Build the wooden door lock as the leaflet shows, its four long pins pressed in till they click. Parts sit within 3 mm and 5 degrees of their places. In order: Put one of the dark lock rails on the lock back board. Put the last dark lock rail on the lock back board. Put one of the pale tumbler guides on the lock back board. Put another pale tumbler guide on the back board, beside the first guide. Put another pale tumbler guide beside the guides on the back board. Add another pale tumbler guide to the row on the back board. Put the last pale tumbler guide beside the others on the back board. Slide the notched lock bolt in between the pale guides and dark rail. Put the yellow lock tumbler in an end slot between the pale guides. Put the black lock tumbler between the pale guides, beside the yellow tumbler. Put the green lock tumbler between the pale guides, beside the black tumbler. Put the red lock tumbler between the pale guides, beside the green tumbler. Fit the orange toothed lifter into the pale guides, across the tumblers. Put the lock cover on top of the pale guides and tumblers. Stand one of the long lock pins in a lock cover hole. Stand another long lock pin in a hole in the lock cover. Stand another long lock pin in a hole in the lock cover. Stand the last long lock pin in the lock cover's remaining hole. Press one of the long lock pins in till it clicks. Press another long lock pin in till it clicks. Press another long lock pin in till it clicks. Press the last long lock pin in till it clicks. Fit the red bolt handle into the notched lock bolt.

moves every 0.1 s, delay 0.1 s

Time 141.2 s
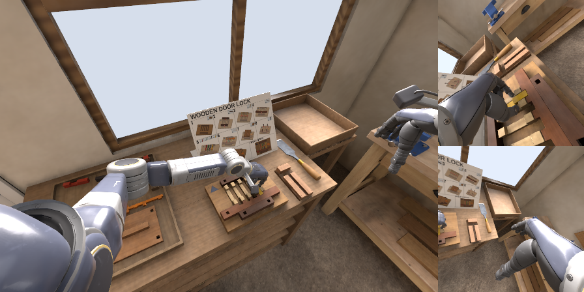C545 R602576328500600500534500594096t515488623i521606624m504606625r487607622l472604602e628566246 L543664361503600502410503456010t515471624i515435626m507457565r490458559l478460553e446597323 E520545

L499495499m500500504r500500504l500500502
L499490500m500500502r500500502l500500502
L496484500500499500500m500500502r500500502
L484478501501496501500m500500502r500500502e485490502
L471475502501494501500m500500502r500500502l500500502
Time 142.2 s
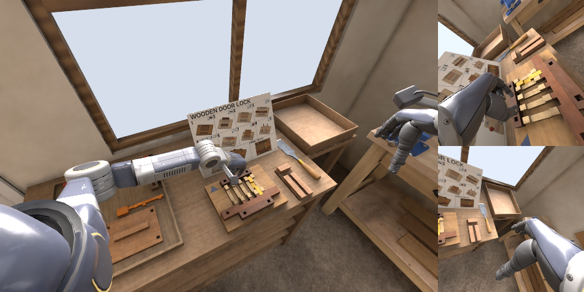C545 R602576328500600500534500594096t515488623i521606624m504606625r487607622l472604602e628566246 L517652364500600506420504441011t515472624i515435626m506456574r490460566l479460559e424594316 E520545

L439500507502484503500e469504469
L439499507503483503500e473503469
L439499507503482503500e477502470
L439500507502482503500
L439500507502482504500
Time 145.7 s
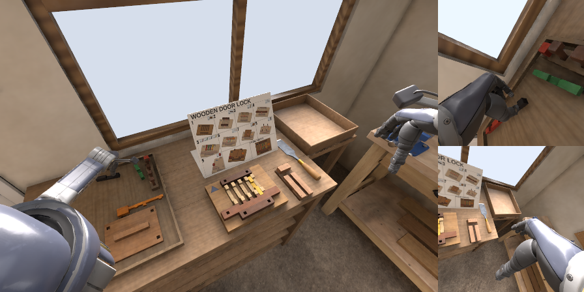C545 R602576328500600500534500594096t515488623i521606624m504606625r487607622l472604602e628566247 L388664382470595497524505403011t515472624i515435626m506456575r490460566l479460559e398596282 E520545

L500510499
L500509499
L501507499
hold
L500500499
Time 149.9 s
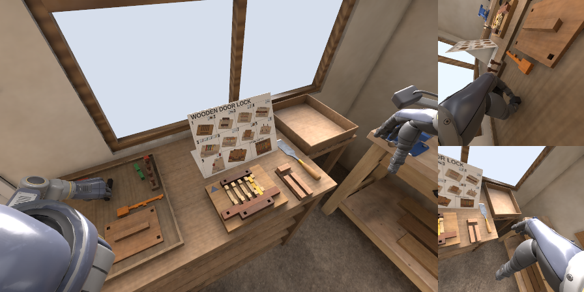C545 R602576328500600500534500594096t515488623i521606624m504606625r487607622l472604602e628567247 L390668352495593537403504477003t515467624i517442626m507455563r490457556l478458551e395596264 E520545

hold
hold
L499502500500499499500
L499504500t504482494
L500504499
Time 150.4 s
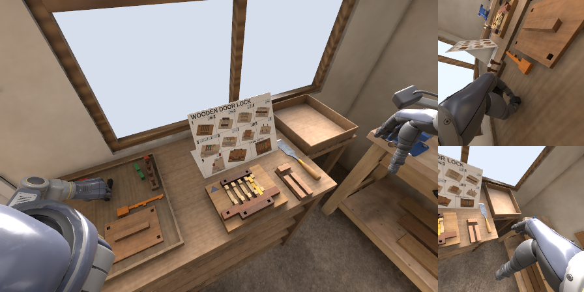C545 R602576328500600500534500594096t515488623i521606624m504606625r487607622l472604602e628567247 L389669352495593537403504477003t515467624i517442626m507455563r490457556l478458551e395597265 E520545

L500503499
L500501499500500500500
hold
hold
L500500499t501487496i501513496
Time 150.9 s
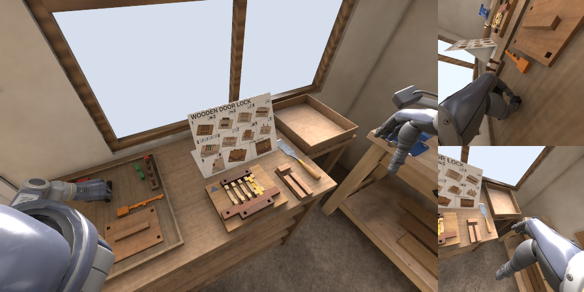C545 R602576328500600500534500594096t515488623i521606624m504606625r487607622l472604602e628567247 L389670352496593537403505476003t517467624i517441626m507455563r490457556l478458551e396597266 E520545

Lt500496499i500504499
Lt500501500i500499500
Lt500502500i500498500
Lt500503500i500497500
Lt500504500i500496500
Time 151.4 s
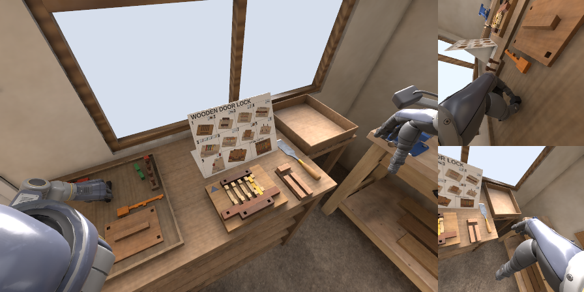C545 R602576328500600500534500594096t515488623i521606624m504606625r487607622l472604602e628567247 L389671352496593537403505476007t517469625i516439626m507455563r490457556l478458551e396598266 E520545

Lt499504500i499495499m500502503r500501502l501502504
Lt499502500i499497499m500501503r500502506l500501503
Lm500501507r500501504l501502506
L500498499t499500500m500500504r500501503
L500490499498500499500r500500502l500500502
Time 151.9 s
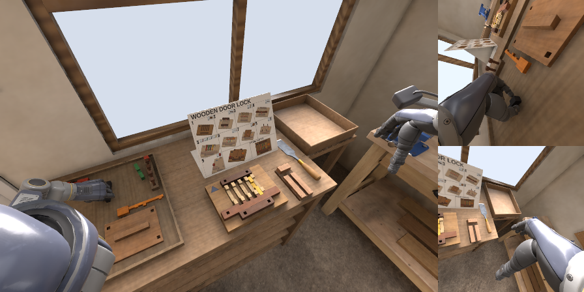C545 R602576328500600500534500594096t515488623i521606624m504606625r487607622l472604602e628567247 L389671352496593537403505476012t516472625i515434625m507456568r490459561l478460555e396598266 E520545

L500481500496500497500m500500502l500500502
L499479501491500492500r500500502e492483518
L498481501487500489500m500500502r500500502
L499487501491500493500m500500502r500500502l501500502
Lm500500502r500500502
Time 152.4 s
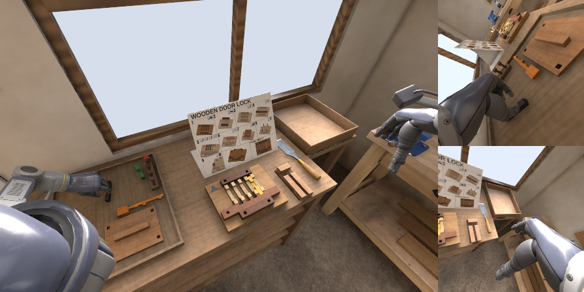C545 R602576328500600500534500594096t515488623i521606624m504606625r487607622l472604602e629566247 L389662352507597523404512475012t515472625i515434625m507457571r490459564l478461558e393591273 E520545

Lm500500502
L501499498500500500500m499500502
L501498499r500501501
L501492501
L503485505
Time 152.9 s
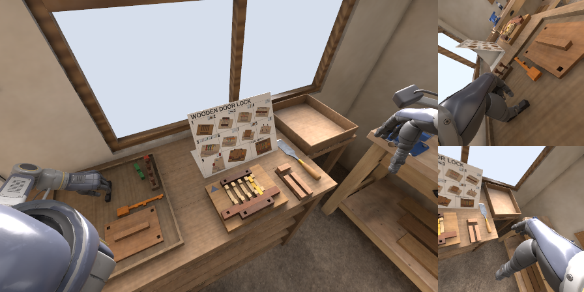C545 R602575328500600500534500594096t515488623i521606624m504606625r487607622l472604602e629566247 L389661352507597522404513475012t515472625i515434625m506457574r490460566l479460560e393590275 E520545

L510481516
L516482527
L520489533e504493528
L520496534e507494532
L515502526
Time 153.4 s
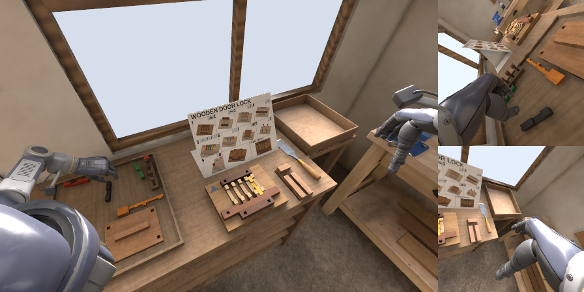C545 R602576328500600500534500594096t515488623i521606624m504606625r487607622l472604602e628566247 L397654365507597522404513475012t515472625i515434625m506457574r490460566l479460560e393587281 E520545

L510505516
L505503506
hold
L500499498
hold
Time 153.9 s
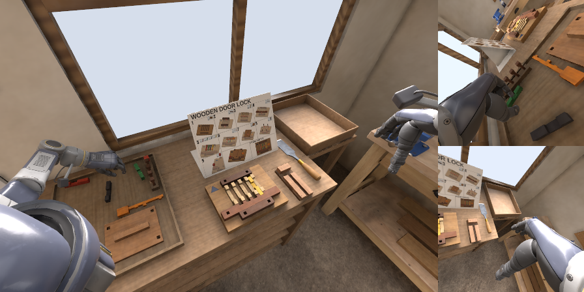C545 R602576328500600500534500594096t515488623i521606624m504606625r487607622l472604602e629566247 L400655371507597522404513475012t515472625i515434625m506457574r490460566l479460560e396587289 E520545

B499501500
B493506500
B482516501
B474524501
B472525501
